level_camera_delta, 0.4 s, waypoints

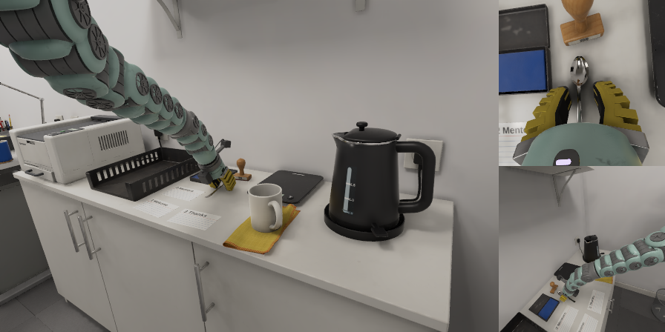R -111 360 889, 24 87 44, 87 0 -49, 35. Camera 380, -2 32 95, 100 7 0

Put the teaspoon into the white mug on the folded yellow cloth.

R500503500500500500495
